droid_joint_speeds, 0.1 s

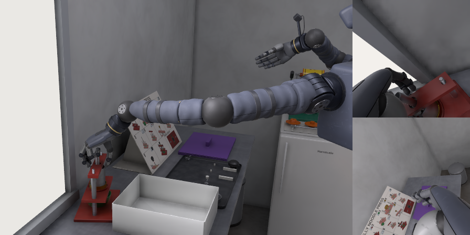R joints 95 12 -64 122 47 -99 162, 458 109 503, 38 84 -38, 81 -50 -30, 96, tips 15 -12 123, 21 106 124, 4 106 125, -13 107 122, -28 104 102. L joints 35 83 -43 54 65 -50 43, 426 816 170, 1 1 -100, -44 -90 -1, 46, tips 15 -16 124, 24 -77 125, 6 -78 126, -10 -41 59, -22 -41 54. Torso joints 849. Base. Camera -732 1150 711, 84 -46 -30, -47 -88 4

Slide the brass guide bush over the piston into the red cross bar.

[0.00, 0.00, 0.00, 0.00, 0.00, 0.00, 0.00, 0.00, 0.000, 0.000, 0.000, 0.000, 0.000, 0.000, 0.000, 0.000, 0.000, 0.000, 0.000, 0.000, 0.000, 0.000, 0.000, 0.00, 0.00, 0.00, 0.00, 0.00, 0.00, 0.00, 0.52, 0.000, 0.000, 0.000, 0.000, 0.000, 0.000, 0.000, 0.000, 0.000, 0.000, 0.000, 0.000, 0.000, 0.000, 0.000, 0.000, 0.000, 0.000, 0.00]
